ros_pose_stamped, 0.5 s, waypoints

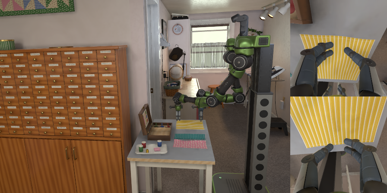R 343 -140 857, -1 1 -100, -1 -100 -1, 26, tips 0 -22 146, 12 21 147, -12 21 146. L 551 -140 858, 0 0 -100, -1 -100 0, 26, tips 0 22 146, 12 -21 146, -12 -21 146. Base. Camera 489 2031 1595, 16 -96 -23, -99 -16 -4
right_pose: {position: {x: 0.3431, y: -0.1396, z: 0.8570}, orientation: {x: -1.000, y: 0.007, z: 0.003, w: 0.003}}
right_gripper: {position: 0.0262}
right_thumb: {thumb_x: 0.0000, thumb_y: -0.0221, thumb_z: 0.1456}
right_index: {index_x: 0.0115, index_y: 0.0214, index_z: 0.1466}
right_middle: {middle_x: -0.0115, middle_y: 0.0211, middle_z: 0.1464}
left_pose: {position: {x: 0.5507, y: -0.1404, z: 0.8580}, orientation: {x: -1.000, y: 0.007, z: 0.002, w: 0.000}}
left_gripper: {position: 0.0264}
left_thumb: {thumb_x: 0.0000, thumb_y: 0.0225, thumb_z: 0.1458}
left_index: {index_x: 0.0115, index_y: -0.0213, index_z: 0.1464}
left_middle: {middle_x: -0.0115, middle_y: -0.0208, middle_z: 0.1463}
base: {forward: 0.0000, left: 0.0000, turn_left: 0.000}

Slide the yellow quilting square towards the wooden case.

right_pose: {position: {x: 0.3406, y: -0.1381, z: 0.8144}, orientation: {x: -1.000, y: 0.007, z: 0.001, w: 0.002}}
right_gripper: {position: 0.0264}
right_thumb: {thumb_x: 0.0000, thumb_y: -0.0224, thumb_z: 0.1453}
right_index: {index_x: 0.0115, index_y: 0.0218, index_z: 0.1469}
right_middle: {middle_x: -0.0115, middle_y: 0.0218, middle_z: 0.1469}
left_pose: {position: {x: 0.5494, y: -0.1370, z: 0.8157}, orientation: {x: -1.000, y: 0.006, z: 0.001, w: -0.001}}
left_gripper: {position: 0.0266}
left_thumb: {thumb_x: 0.0000, thumb_y: 0.0224, thumb_z: 0.1458}
left_index: {index_x: 0.0115, index_y: -0.0214, index_z: 0.1462}
left_middle: {middle_x: -0.0115, middle_y: -0.0217, middle_z: 0.1461}
